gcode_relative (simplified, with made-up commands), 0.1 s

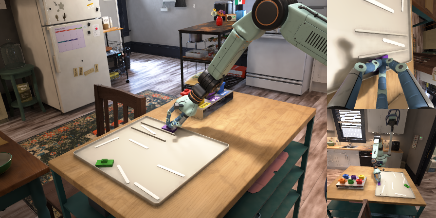R 687 50 38, 56 34 -76, 77 -54 33, 0, tips 0 -6 147, 7 3 148, -4 5 147. Base. Camera -38 828 574, 64 -65 -40, -73 -68 -6

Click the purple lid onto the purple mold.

G91 G1 X-7.7 Y0.2 Z0.0 A0.0 B0.0 C0.0 S0.6
